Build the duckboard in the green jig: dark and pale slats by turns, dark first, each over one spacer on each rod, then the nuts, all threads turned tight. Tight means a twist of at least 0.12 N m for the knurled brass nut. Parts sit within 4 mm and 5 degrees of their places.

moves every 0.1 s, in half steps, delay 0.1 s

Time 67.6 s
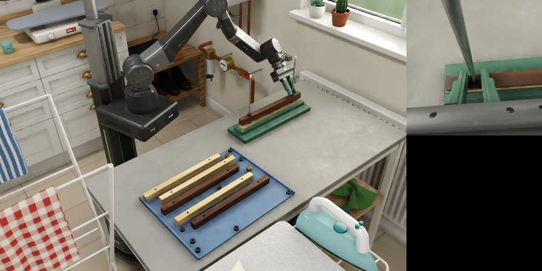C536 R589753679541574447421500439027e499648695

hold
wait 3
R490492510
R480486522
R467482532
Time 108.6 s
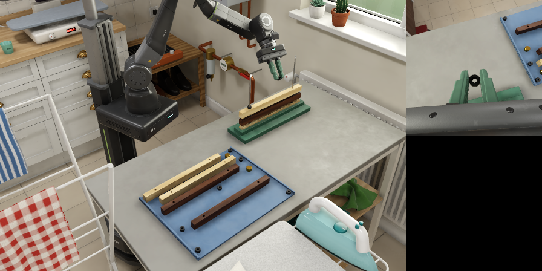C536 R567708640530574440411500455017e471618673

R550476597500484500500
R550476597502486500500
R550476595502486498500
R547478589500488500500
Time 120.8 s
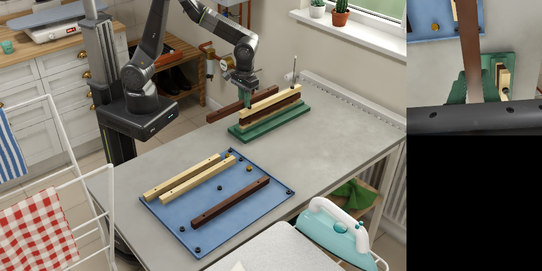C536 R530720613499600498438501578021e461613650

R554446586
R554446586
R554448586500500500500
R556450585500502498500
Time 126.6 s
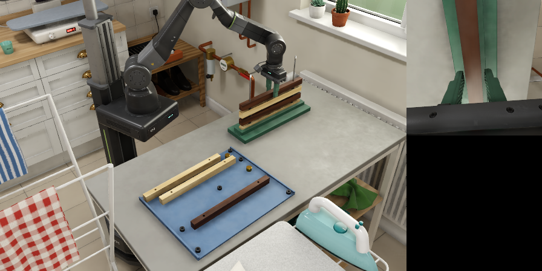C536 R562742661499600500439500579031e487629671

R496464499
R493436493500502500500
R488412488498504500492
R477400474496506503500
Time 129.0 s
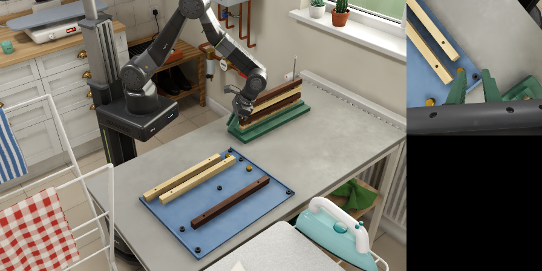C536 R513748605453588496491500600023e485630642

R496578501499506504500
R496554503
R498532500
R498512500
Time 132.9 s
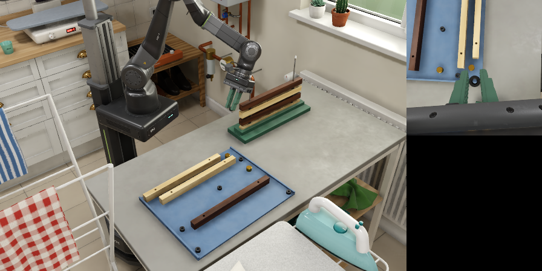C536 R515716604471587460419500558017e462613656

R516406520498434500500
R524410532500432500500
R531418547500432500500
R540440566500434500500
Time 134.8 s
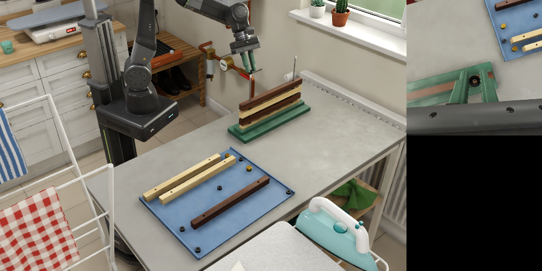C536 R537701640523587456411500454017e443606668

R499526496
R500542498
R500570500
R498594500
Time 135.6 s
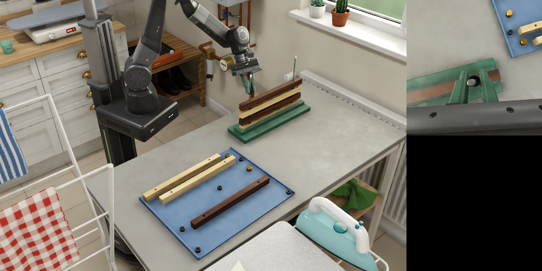C536 R537727639523586455411500454017e460612669

R496520499
R496508501
hold
hold
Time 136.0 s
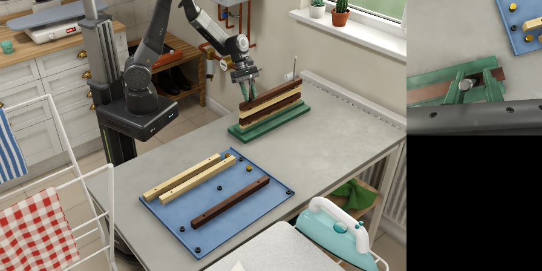C536 R537734639523586455412500453027e464614670

hold
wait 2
R492494512
R482488526
R465474545500504500500
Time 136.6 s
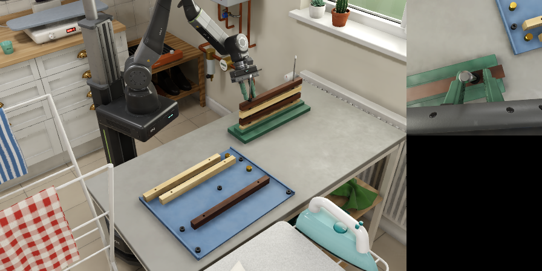C536 R536733641523587455412500453027e464614670

R451462556500506498500
R434454542500508498500
R427452513498512500500
R442454472498516500500
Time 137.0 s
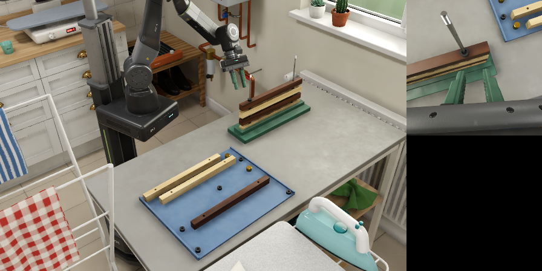C536 R525725650522586454409500458027e452609673

R468460435498516500500
R494470408498518498500
R511478394496522499500
R523486388494524499500
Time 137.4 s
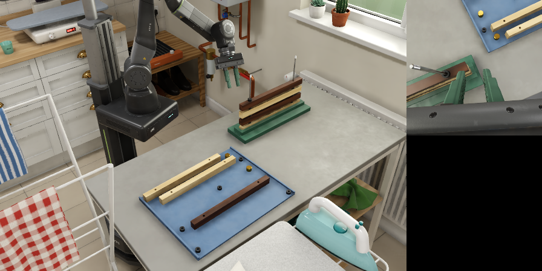C536 R520717636516585450405501470027e443606669

R529490389494526499500
R533496390494526499500
R537504392494526499500
R540514395494528499500
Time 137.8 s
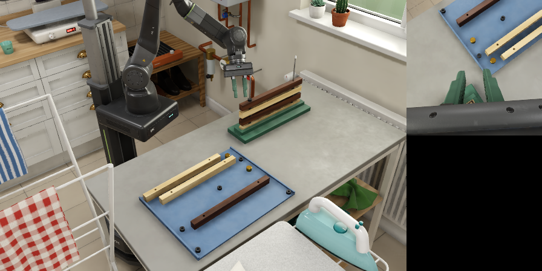C536 R526716612506583445401500488027e452608662

R540522397494528499500
R541530399494528499500
R541536403492528499500
R544542407492528501500
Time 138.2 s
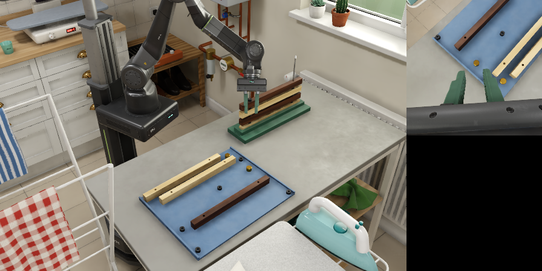C536 R535721591494581442400500509027e469617653

R545548411494528501500
R544554415494528501500
R544558419494526501500
R545562423494526501500
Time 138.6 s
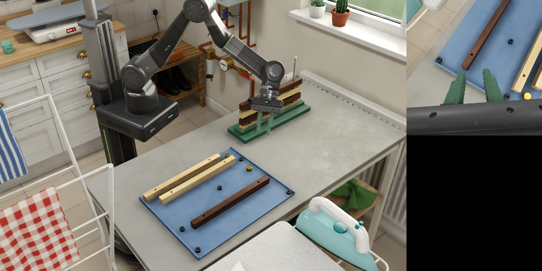C536 R545732572481579441405499530027e487632642

R543564425494524501500
R544566427494522501500
R544568429494520501500
R545572433496518501500
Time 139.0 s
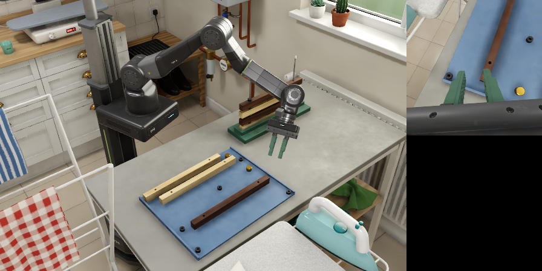C536 R555746555469576443412499547027e502654631

R544572437496516501500
R537566447496512501500
R529558460496508501500
R516542477498504498500
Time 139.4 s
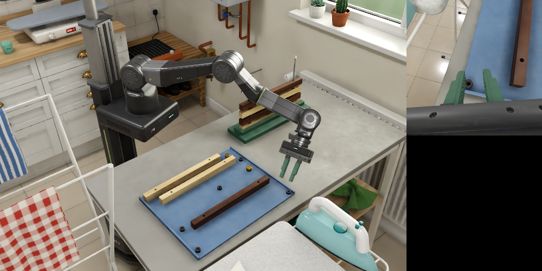C536 R564761543462575445417499556027e512684622

R504528491
R500510498
R498504500500500500500
hold
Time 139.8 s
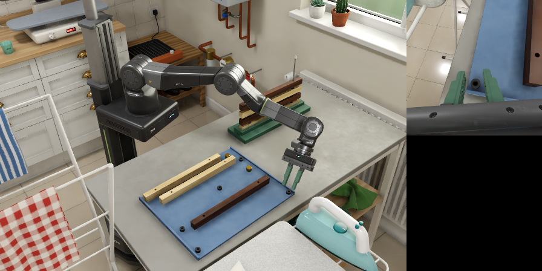C536 R565767541462574445418500558027e514697620

hold
R498508502
R498520502
R498528502
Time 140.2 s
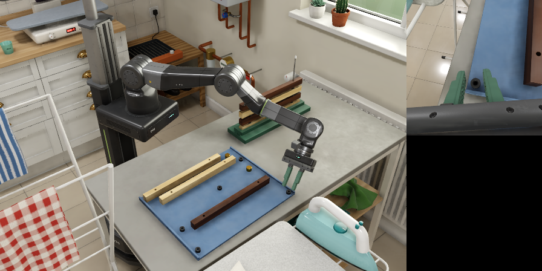C536 R565768541461574446418500558027e514698620

R498526500500500500473
R496520501
R496508501
hold
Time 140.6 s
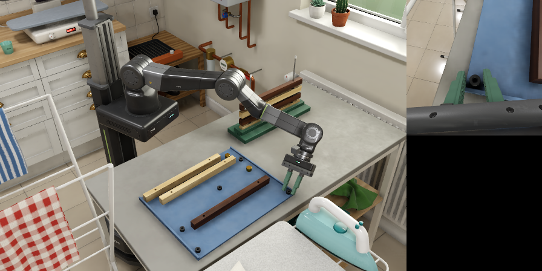C536 R565774541461574446418500558018e514702620

R498500500
hold
hold
hold
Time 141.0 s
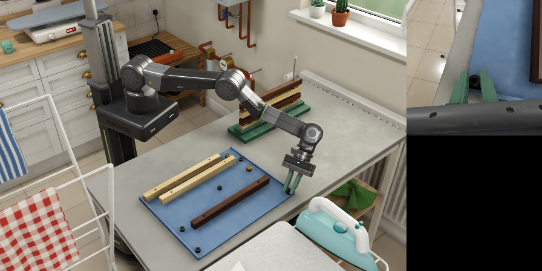C536 R566774541461574446418500558017e514703619

hold
R498486500
R498468502
R498440513500498498500
R501420528500496500500
R506418554500490500500
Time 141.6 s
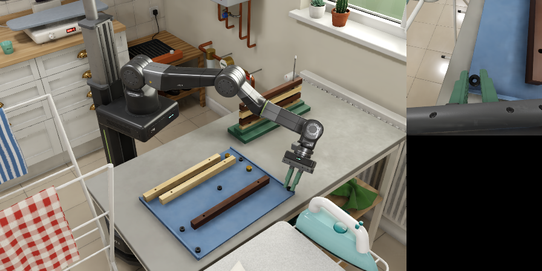C536 R566768542462574445418500557017e514696620

R508432578500484500500
R510438592500480500500
R513442595500478500500
R515444595500476500500
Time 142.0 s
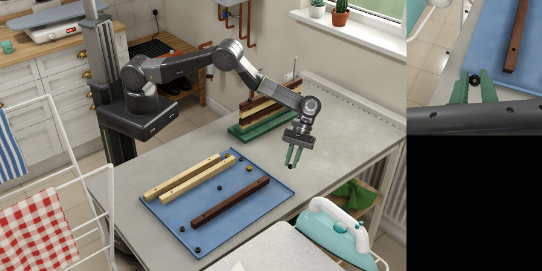C536 R568752557468574441412500548017e512673630

R513446595500476500500
R513446595502474500500
R513446597502472500500
R515448597500470500500
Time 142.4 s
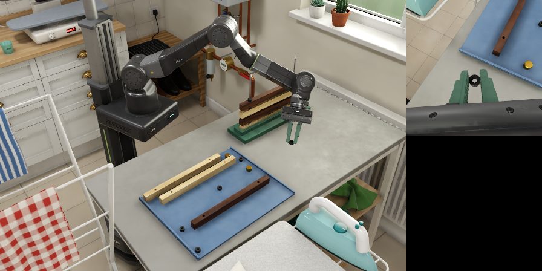C536 R571741577480574436405500530017e507655644

R515450597500468500500
R515452597500468500500
R514452599500468500500
R514452599502468500500
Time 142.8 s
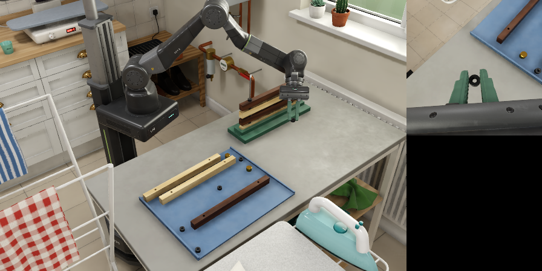C536 R575730599495574433400500507017e500642656

R516452599502468500500
R516454601500468500500
R514456601500468500500
R514456601500468500500
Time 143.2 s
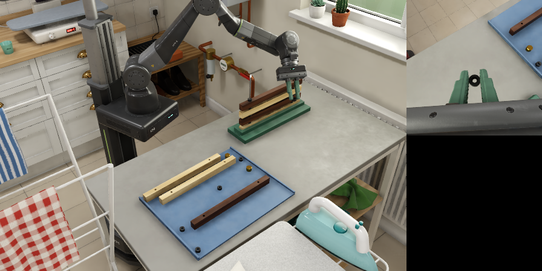C536 R580719623514574434402500480017e490632669

R514458603502470500500
R515460605502472500500
R514458603500472500500
R513460603500474500500
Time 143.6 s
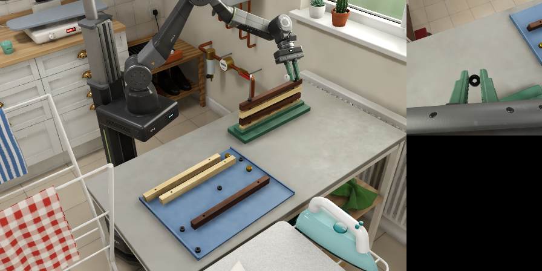C536 R583711643526574438408500461017e485628676

R513460603500476500500
R512464601500478500500
R511468596502482500500
R510474579502488500500
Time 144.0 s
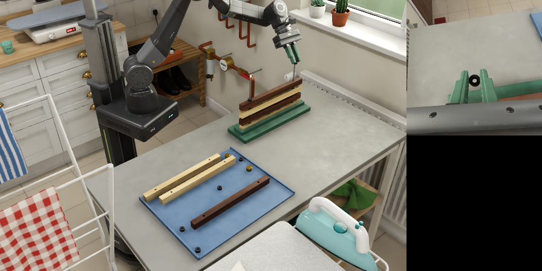C536 R586703666537574444417500445017e481626684

R506482558500492500500
R502498534500494500500
R499510516
R499510504
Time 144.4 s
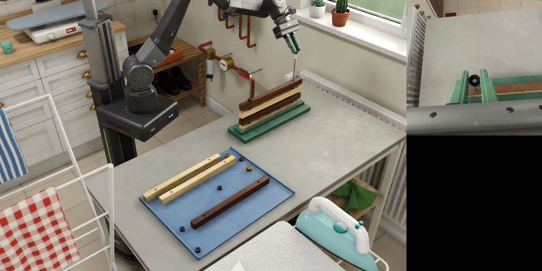C536 R588700679541574447421500439017e480627689

hold
hold
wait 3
R496498499
hold
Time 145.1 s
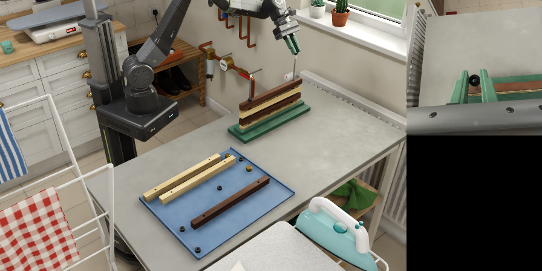C536 R588701680541574447421500439017e481628690

hold
hold
R498504498
R499512496
R499524496
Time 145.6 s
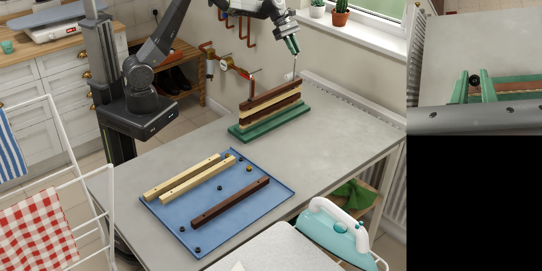C536 R588702680541574447421500439017e481628690

R498540498
R498570500
R498596498
R498602498
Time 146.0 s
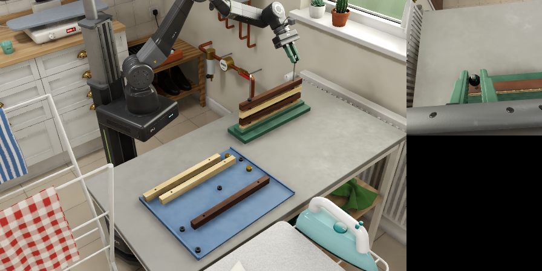C536 R589714679541574447421500439017e484630691

R496592499
R496568501
R498542500500500500510
R498520498
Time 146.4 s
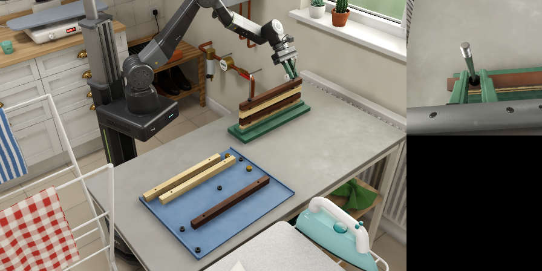C536 R589732679541574447421500439017e490637693

R496508499
hold
hold
hold
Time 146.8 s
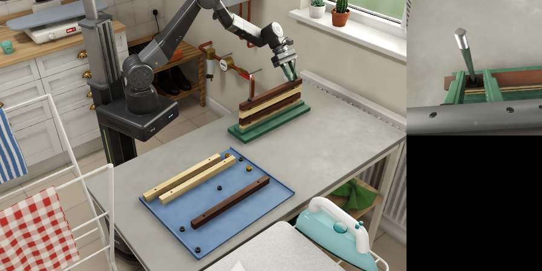C536 R588734679541574447421499439027e492639693

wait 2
R490492510
R480486522
R465482533502502500500
R451482533502504500500
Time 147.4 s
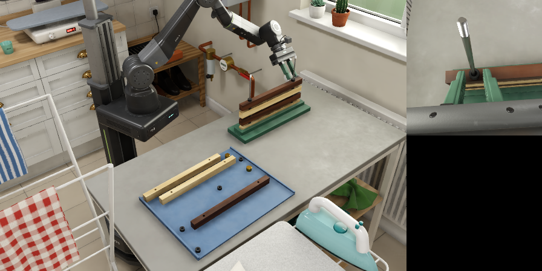C536 R586733683541574447421500439027e490637694

R433492510502508502500
R418508482505512503504
R404518462507516505500
R397520456509520504500
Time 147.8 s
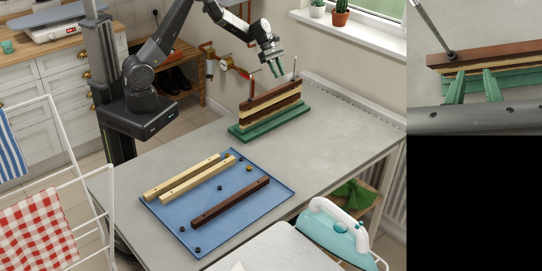C536 R568733682535577446416500446031e481629694

R394520454509524506500
R395522450511526506500
R397524445513528506500
R400524441513530506500
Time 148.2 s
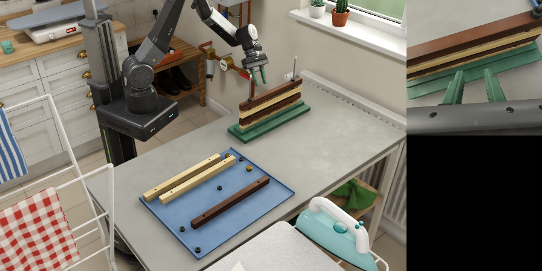C536 R548738673524582447408501460031e475624690

R404522438513530506500
R407522433515532505500
R410522429515534505500
R414524426515534503500
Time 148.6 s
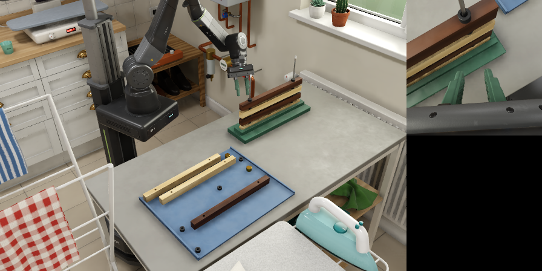C536 R528743659509588453402501482031e469618683

R419522423516534501500
R425522420516534501500
R430520415516534499500
R433522412516534499500
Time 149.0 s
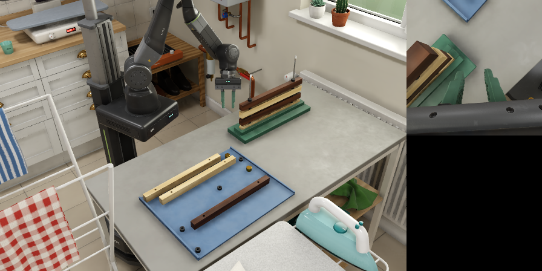C536 R511748642497593463400500508031e466615673

R439520409516534497500
R447520408516534497500
R452518405513534496500
R458518402513532496500
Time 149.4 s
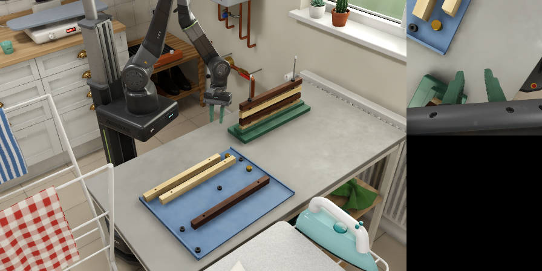C536 R499753623492597477406500533031e466615659

R462518399513532494500
R467518396511532494500
R473516395511530494500
R477516394511528492500
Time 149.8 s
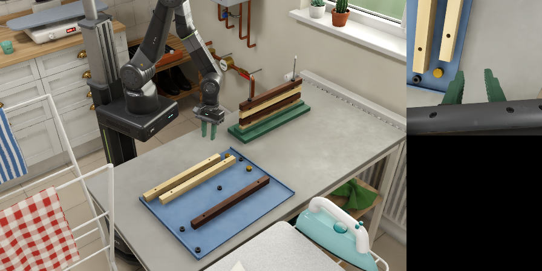C536 R491757601492599489416500555031e466617642

R477516392509526492500
R477516394507524493500
R479516396505522493500
R480516398505518495500
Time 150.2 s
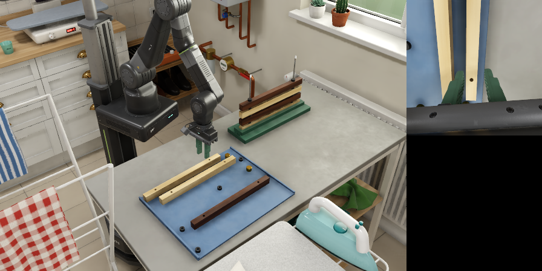C536 R486761575498600497430500571031e464624620

R480516414503514495500
R486518433501510496500
R491518463502506498500
R495520485
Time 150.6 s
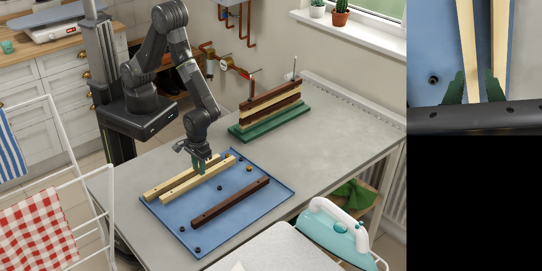C536 R483765560500600500436500576031e463629610

R498512498
R500504502498500500500
R500498502
hold
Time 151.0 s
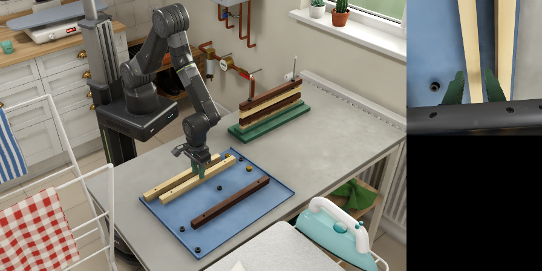C536 R483767559500600500436500577031e463631607

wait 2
R501500504
hold
R501498504
hold
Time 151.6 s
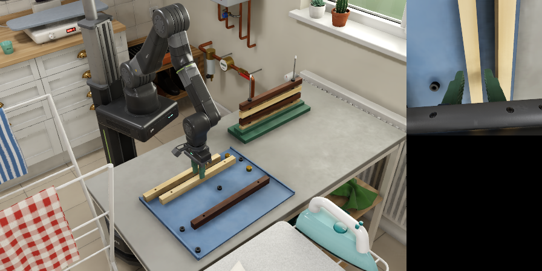C536 R483767560500600500436500577031e464631608

hold
hold
R500512502
R500526502
R500532502
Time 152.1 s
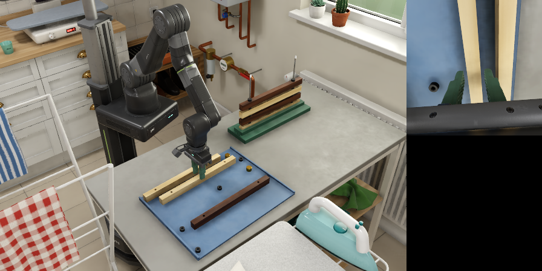C536 R483770560500600500436500577031e465633606

R500528502500500500469
R498518502
R498508502
R498502502
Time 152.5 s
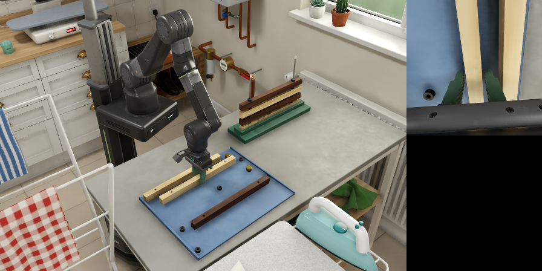C536 R483774560500600500436500577022e467636604

hold
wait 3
R498488502
R500472502
R503444506
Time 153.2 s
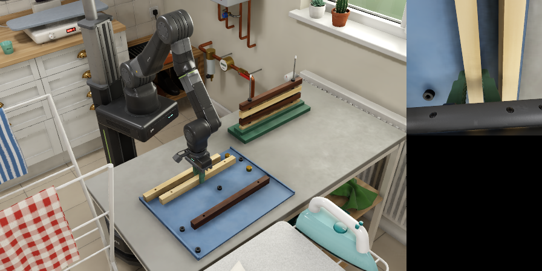C536 R483774560500600500436500577021e466635605

R509422515
R523416537
R538420554
R548426564
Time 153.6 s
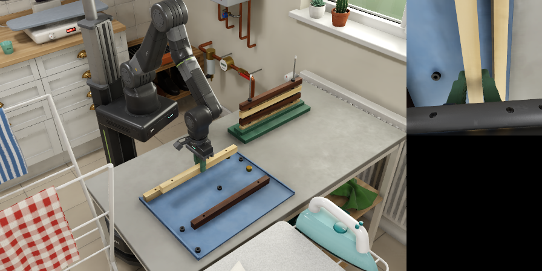C536 R486759563500600500436500577021e462626614

R551430566500500500500
R549430568
R549430568
R549430566500502500500
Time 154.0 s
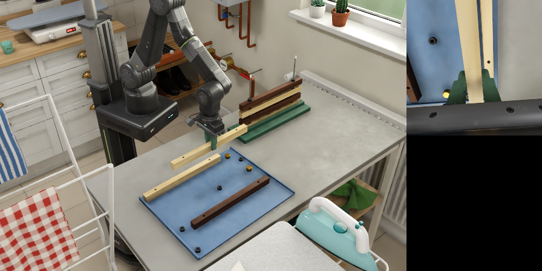C536 R497744577500600499436500577021e459618629

R551430566
R551432568
R551434568
R551436570500500500500
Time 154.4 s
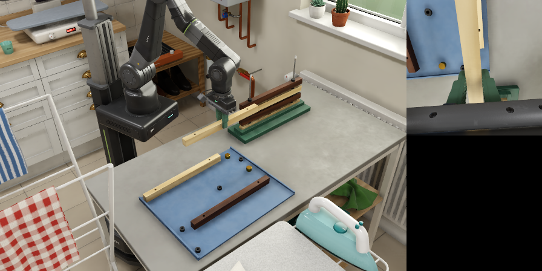C536 R508729591500600499437500578021e455612641

R553436570
R554440572500502500500
R556444573
R556448575500500500500
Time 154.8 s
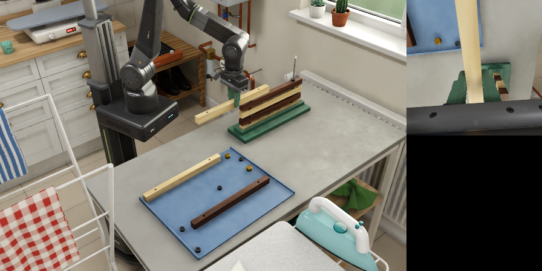C536 R519716606499600498438501578021e453610650

R556450575498500498500
R557454577
R559458579
R561464580500502500500
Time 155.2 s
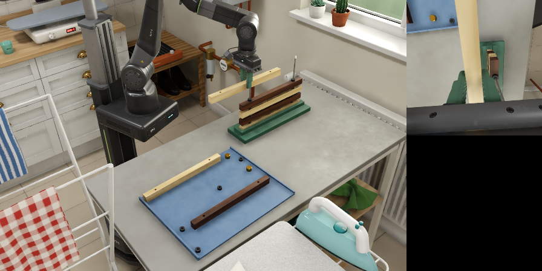C536 R534704625500600497438502578021e455610658

R562470582
R562476582500500498500
R562480582
R562488582498500498500
